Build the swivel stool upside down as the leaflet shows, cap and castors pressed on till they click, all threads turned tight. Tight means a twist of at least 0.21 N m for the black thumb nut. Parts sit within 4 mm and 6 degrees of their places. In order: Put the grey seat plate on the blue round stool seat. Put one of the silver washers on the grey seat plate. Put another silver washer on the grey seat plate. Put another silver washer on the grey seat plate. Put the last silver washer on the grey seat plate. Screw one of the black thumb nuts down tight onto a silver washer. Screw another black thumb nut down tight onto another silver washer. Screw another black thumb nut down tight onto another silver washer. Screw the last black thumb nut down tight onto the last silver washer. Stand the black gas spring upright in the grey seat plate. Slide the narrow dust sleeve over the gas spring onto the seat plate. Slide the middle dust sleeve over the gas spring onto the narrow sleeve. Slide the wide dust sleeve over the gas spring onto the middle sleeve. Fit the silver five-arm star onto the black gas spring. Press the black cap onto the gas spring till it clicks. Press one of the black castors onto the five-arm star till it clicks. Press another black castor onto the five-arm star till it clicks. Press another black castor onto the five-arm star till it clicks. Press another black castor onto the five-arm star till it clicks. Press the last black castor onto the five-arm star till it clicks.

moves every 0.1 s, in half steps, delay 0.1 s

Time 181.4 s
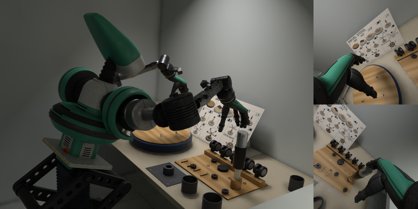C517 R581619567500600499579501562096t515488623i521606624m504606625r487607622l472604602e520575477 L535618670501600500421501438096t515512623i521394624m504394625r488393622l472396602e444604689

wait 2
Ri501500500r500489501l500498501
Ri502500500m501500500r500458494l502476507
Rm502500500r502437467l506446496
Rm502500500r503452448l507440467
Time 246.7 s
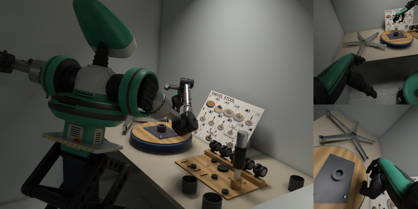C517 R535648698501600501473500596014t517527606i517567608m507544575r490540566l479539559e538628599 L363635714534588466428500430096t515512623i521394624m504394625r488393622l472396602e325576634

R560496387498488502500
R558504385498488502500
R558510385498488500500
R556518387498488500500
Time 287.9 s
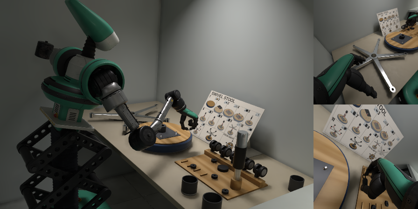C517 R549662664504599488595500532003t518534606i519558608m506545565r490542557l478541552e491644588 L410634794513588454403500474096t515512623i521394624m504394625r488393622l472396602e337576744

R446524589
R459526566
R476526539
R489520517t500503499i500495497r500501500
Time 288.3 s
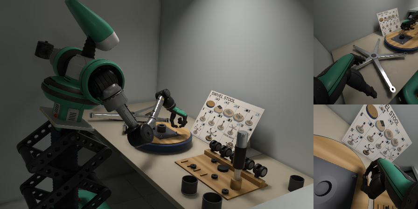C517 R538667683504599488595500532003t518534606i519558608m506545565r490542557l478541552e488646603 L410635795513588454403500474096t515512623i521394624m504394625r488393622l472396602e337576744

R496510504
Re506496496
hold
R502500498
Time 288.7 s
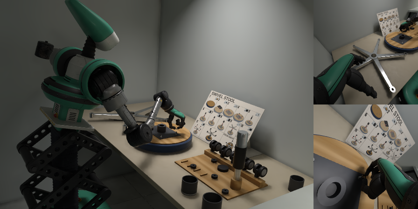C517 R536669685504599488595500532003t518533607i518557608m506545565r490542558l478541552e488647604 L410634794513588454403500474096t515512623i521394624m504394625r488393622l472396602e337576744

hold
hold
hold
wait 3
R502506500
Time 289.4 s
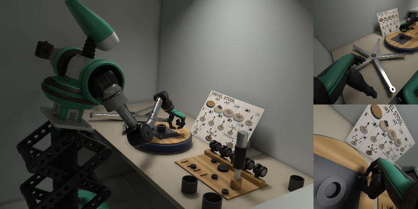C517 R536670685504599488595500533003t518533607i518557608m506545564r490542558l478541552e488646603 L410635794513588454403500474096t515512623i521394624m504394625r488393622l472396602e337576744

R504512500
R502516498
R502514498
hold
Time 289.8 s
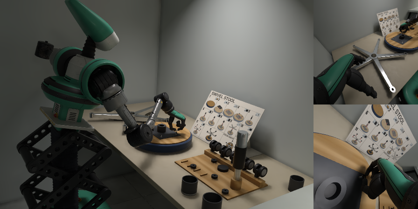C517 R537672685504599488595500533003t518533607i518557608m506545564r490542558l478541552e488647603 L410635794513588454403500474096t515512623i521394624m504394625r488393622l472396602e337576744

R500502500
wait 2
R500500500
R500504500
R500508500
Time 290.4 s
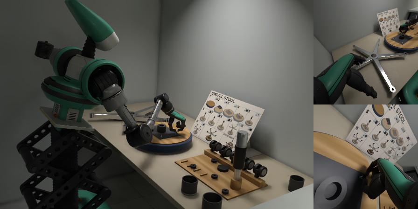C517 R537673685504599488595500533003t518533607i518557608m506545564r490542558l478541552e487647603 L410635794513588454403500474096t515512623i521394624m504394625r488393622l472396602e337576744

R500510500
R500512500
R500512500
R500512500
